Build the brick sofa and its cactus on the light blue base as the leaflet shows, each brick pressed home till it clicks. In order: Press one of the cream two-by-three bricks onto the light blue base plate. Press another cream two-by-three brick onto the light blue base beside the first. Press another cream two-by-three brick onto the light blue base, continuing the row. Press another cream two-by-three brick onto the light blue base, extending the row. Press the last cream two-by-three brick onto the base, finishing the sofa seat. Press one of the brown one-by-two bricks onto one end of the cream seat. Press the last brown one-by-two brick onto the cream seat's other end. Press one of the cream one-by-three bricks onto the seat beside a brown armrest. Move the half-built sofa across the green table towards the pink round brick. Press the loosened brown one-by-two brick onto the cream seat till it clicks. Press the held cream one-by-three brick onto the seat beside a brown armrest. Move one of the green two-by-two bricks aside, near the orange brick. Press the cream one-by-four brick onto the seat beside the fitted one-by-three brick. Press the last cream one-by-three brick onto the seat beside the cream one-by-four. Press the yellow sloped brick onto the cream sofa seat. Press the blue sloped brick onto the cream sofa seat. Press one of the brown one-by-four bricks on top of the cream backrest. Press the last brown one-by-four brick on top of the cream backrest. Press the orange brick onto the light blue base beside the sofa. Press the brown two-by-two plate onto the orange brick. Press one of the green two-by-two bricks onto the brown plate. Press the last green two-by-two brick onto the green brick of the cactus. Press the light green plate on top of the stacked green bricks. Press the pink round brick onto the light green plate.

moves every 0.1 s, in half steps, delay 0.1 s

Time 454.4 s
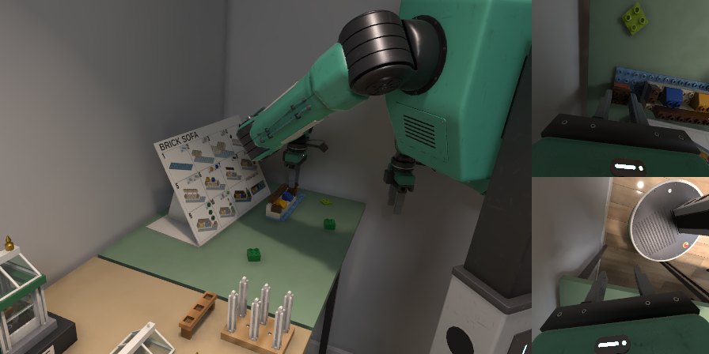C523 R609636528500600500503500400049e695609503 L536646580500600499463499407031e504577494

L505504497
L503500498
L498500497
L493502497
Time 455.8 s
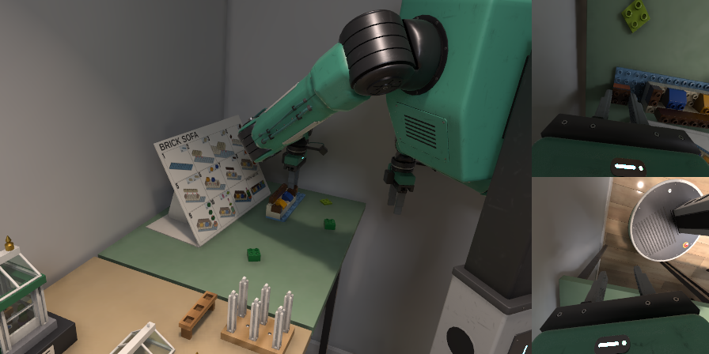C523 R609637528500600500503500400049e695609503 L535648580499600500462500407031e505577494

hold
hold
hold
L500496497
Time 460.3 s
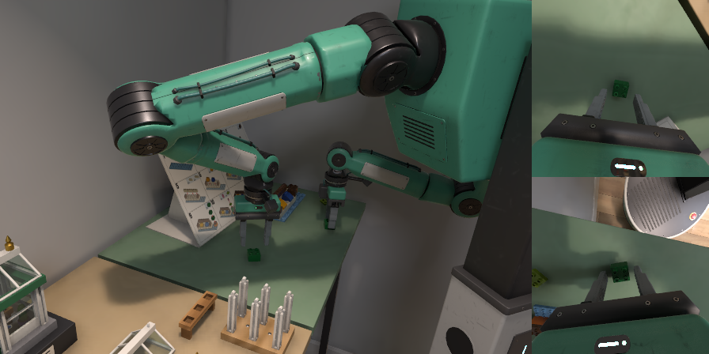C523 R561651525499600500500500400049e651611505 L505644476500600500402500481050e457547409

hold
hold
R503498500500500500471
hold
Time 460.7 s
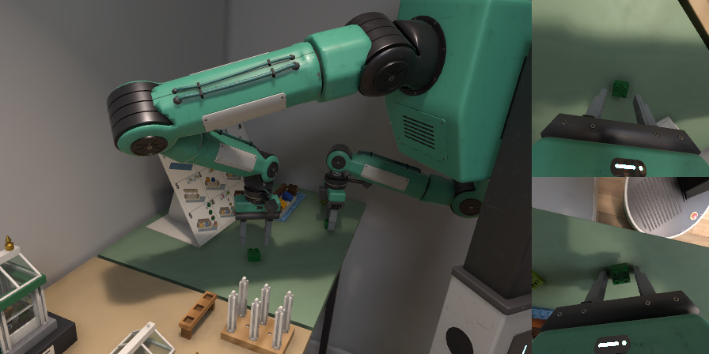C523 R561652525499600500500500400049e652611505 L505644476500600500402500481050e457547409

hold
hold
R503498498
hold
hold
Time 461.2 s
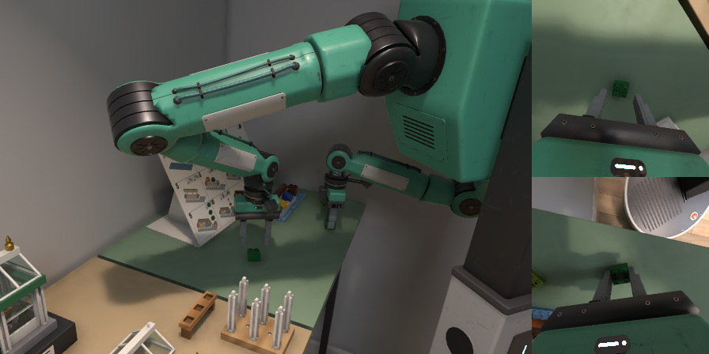C523 R561652525499600500500500400030e652611505 L505644476500600500402500481050e457547409

hold
R500474500
R497448507500502500500
R485430535500508500500
R471430567500514500500
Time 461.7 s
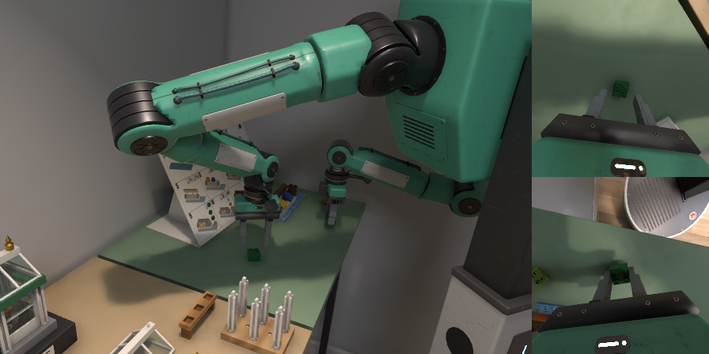C523 R561647525499600500500500400030e651611506 L505644476500600500402500481050e457547409

R454452598500520500500
R443478620500524500500 L503500500
R439494633500526500500
R439498630503526500500
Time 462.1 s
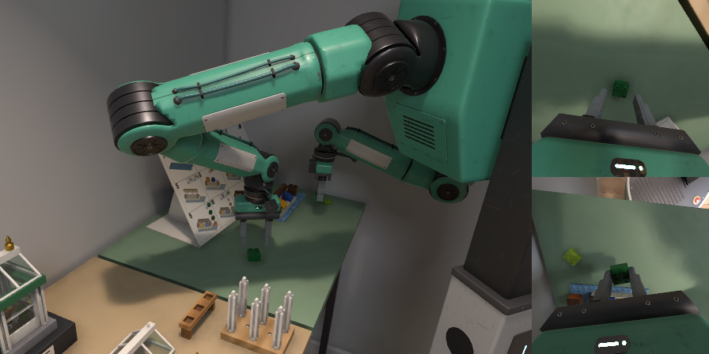C523 R552637544500600499486499401030e638604516 L505644476500600500402500481050e457547409

R441498629503526500500
R446500618503524500500
R458502593501518502500
R471506564502512503500
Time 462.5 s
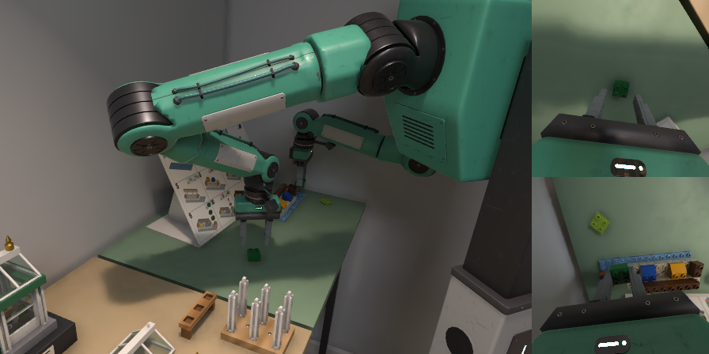C523 R539638571501600499469499405030e621589528 L505644476500600500402500481050e457547409

R488504532504508502500
hold
hold
hold
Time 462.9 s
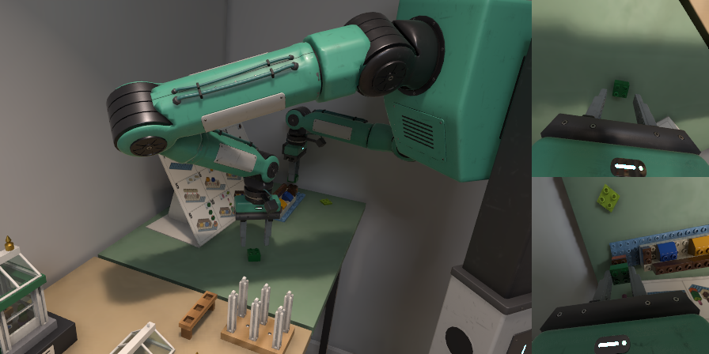C523 R535639580500600500463500407030e615582531 L505644476500600500402500481050e457547409

R504514499
R506526498
R504526499501500502500
R500514500
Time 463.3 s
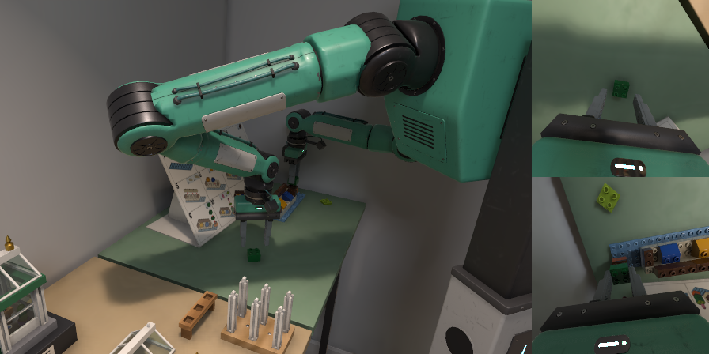C523 R535642580500600500463500407030e615583531 L505644476500600500402500481050e457547409

R500504497
R504502495 L502498499
R504502499
R506502505
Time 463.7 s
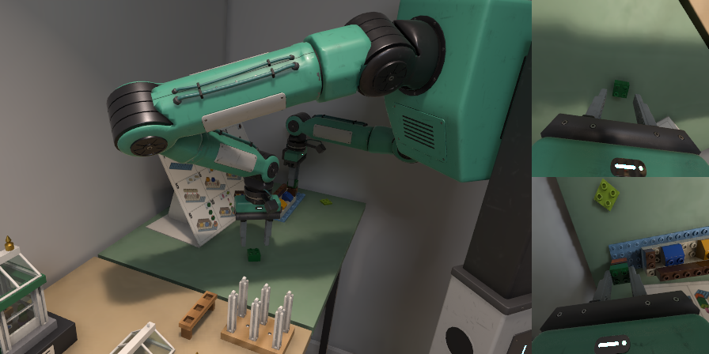C523 R535643580499600501462501407030e615583530 L505644476500600500402500481050e457547409

hold
hold
hold
R504510499
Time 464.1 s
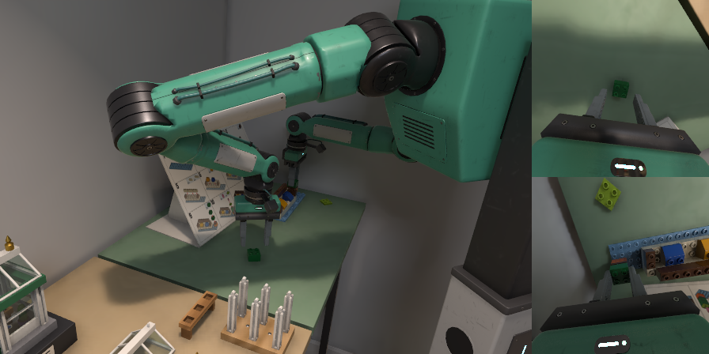C523 R535643580499600501463500407030e615582531 L505644476500600500402500481050e457547409

R503518498
R505522497
hold
R503510498
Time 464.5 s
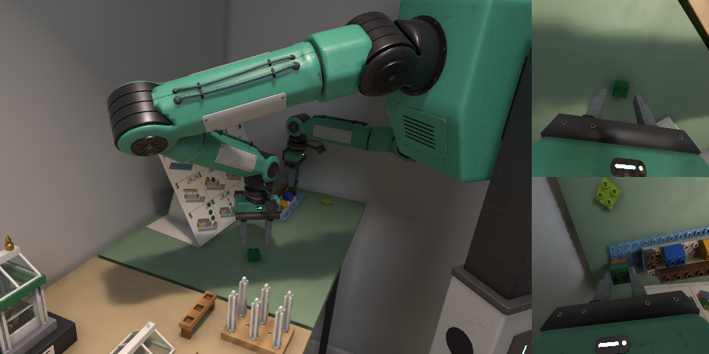C523 R535644580499600501463501407030e614582531 L505644476500600500402500481050e457547409

R503500498499500498510
R503498498500500500507
hold
R503496498
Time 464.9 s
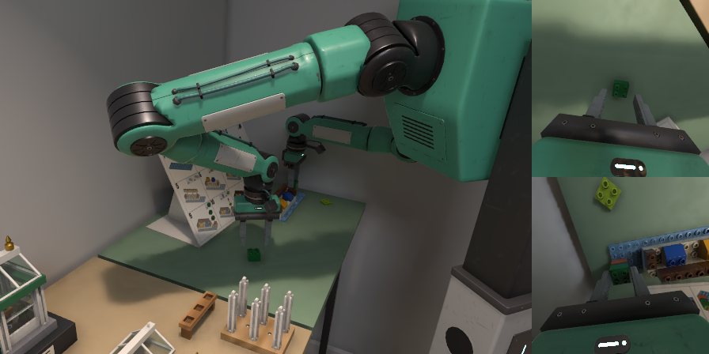C523 R535645580500600501463500407037e614582531 L504644476500600499402500481050e457547409

hold
hold
hold
R503476500 L502512499
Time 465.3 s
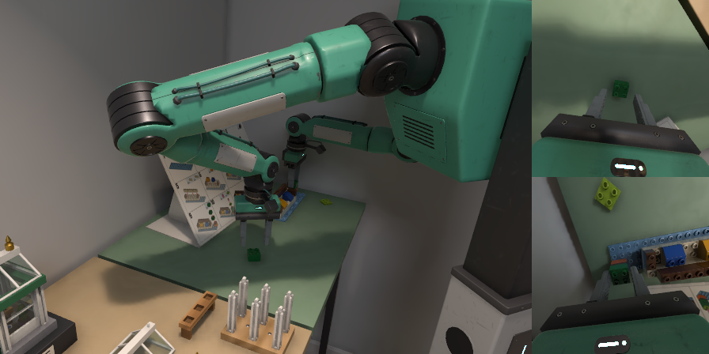C523 R535644580500600501463501407037e615583531 L505644476500600500402500481050e457547409

R509456496500498500512 L502524499
R538452481500494500500 L504532499e502514513
R573464464500488500500 L504532499
R604480450500482500500 L503526500501500502500
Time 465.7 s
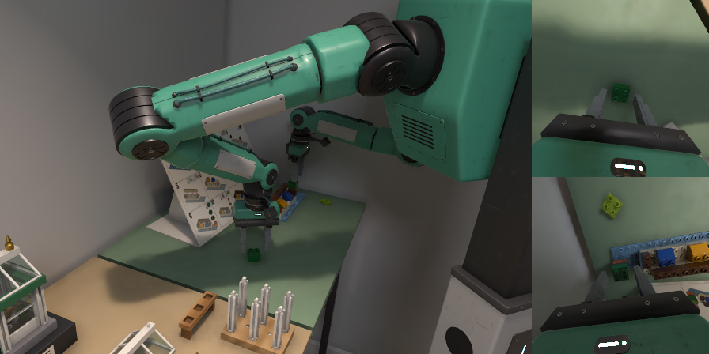C523 R540637578499600501465501406049e619585531 L505650476500600499402500481050e458549410

R621492443497478500500 L504516499501500502471
R627498438497476500500 L502506499
R627500438499476498500
R625502438498476497500
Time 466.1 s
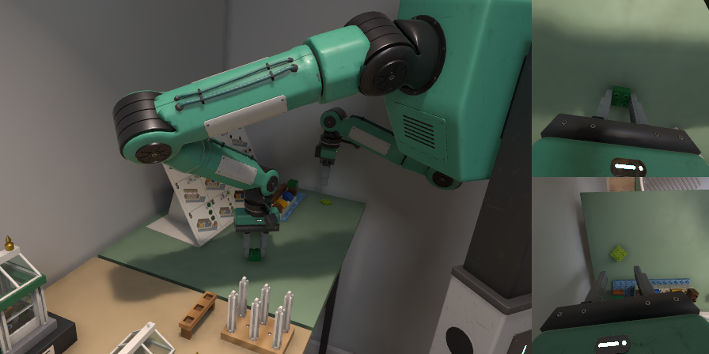C523 R564635567499600501481501402049e642600525 L505653476500600500402500481031e458551411

R623502439498476497500
R623502441497478500500
R616504446497480500500
R591506456499484498500
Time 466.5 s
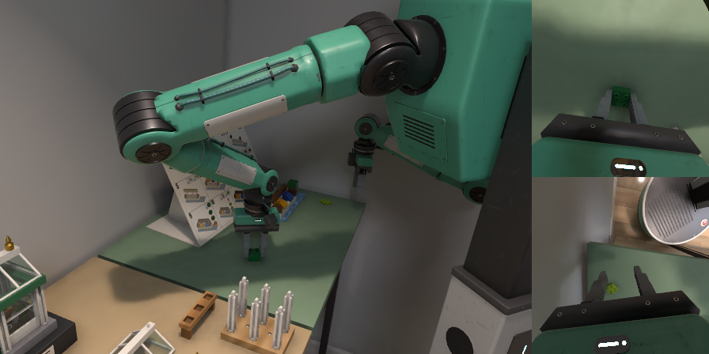C523 R589635555499600501496501400049e668607518 L505653476500600500402500481031e458551411

R563508468499488498500
R532506483
hold
hold
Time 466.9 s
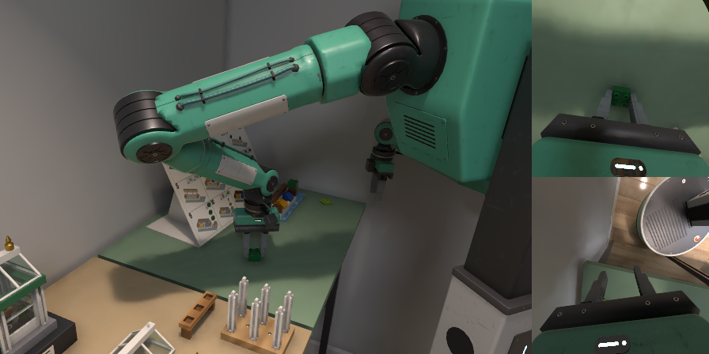C523 R600636549500600500504500400049e682608514 L505653476500600500402500481031e458551411

hold
L502476499
L504450502
L509420516500502500500
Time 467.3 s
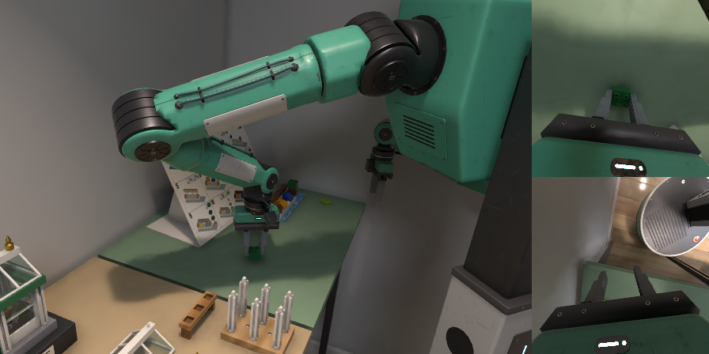C523 R600636549500600500503500400049e682608514 L505650476500600500402500481031e458550411

L514404537500506500500
L524426573500512500500
L535460607500518500500
L540484628500520500500
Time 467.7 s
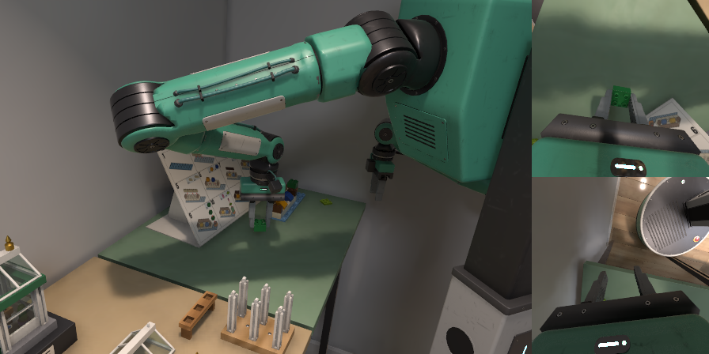C523 R600636549500600500503500400049e682608514 L508634487500600500401500487031e456547414

L542494634500520500500e526566625
L541498630500520500500e532554626
L543496631501520502500e539546626
L542498627501520502500e543536621
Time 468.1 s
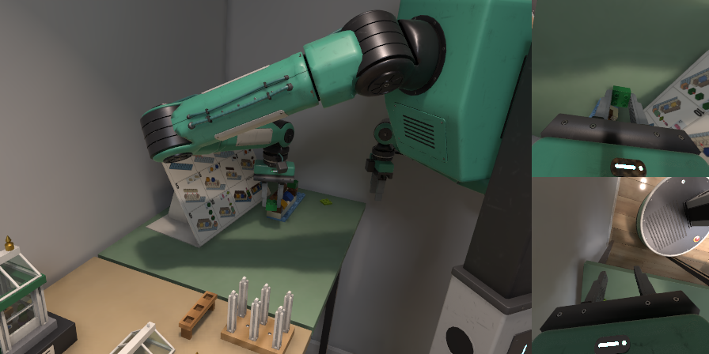C523 R600636549500600500503500400049e682608514 L516633515500600499400500502031e461561438

L540498628501520502500
L541498630502520499500
L541496630502520499500
L540496628503520500500
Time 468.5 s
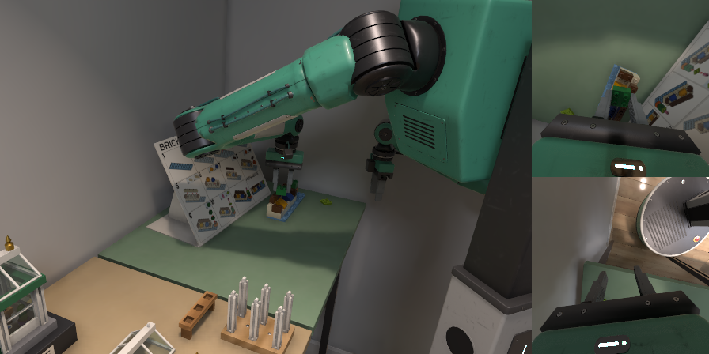C523 R600636549500600500503500400049e682608514 L524634542501600499401501517031e471567463

L539498626503520500500
L538500625503520500500
L535502617501518502500e580484598
L527504591501514502500
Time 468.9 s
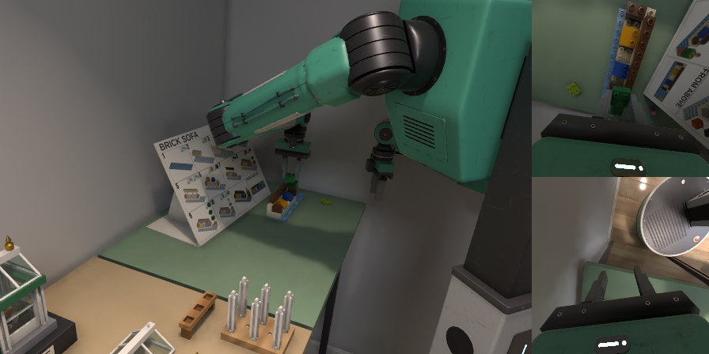C523 R600636549500600500503500400049e683608514 L532634569500600499405501531031e486568486

L519506562503510500500
L509506528
hold
L498498497
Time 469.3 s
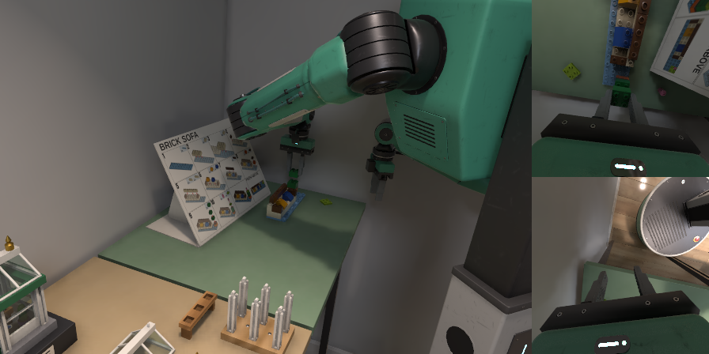C523 R600636549500600500503500400049e683608514 L536635581500600499407500537031e497565497

hold
hold
hold
hold
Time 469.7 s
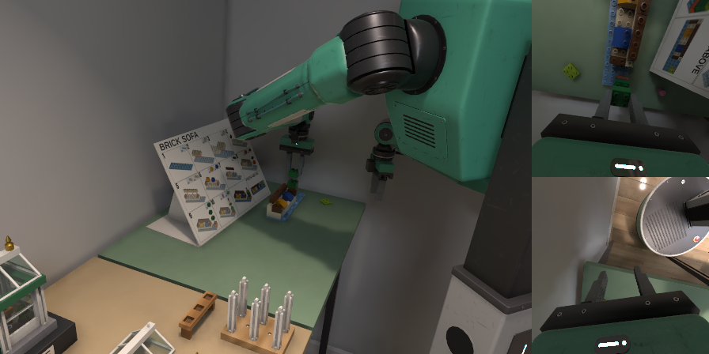C523 R600636549500600500503500400049e683608514 L536635581500600500407500536031e497565497

L499498498
hold
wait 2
L499512496
L501524494
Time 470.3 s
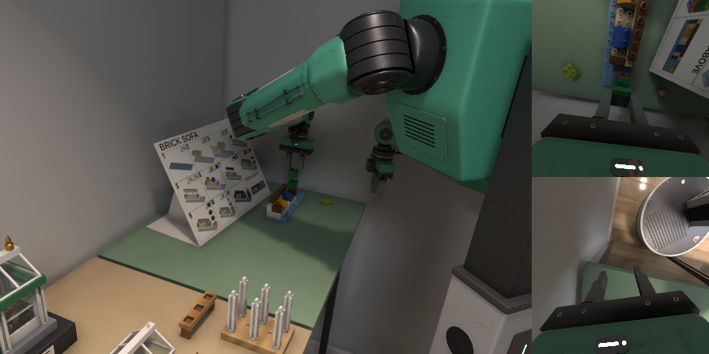C523 R600636549500600500503500400049e683608514 L535635581500600500407500536031e497565497

L502526496
L500516500
L500506497
L501500494
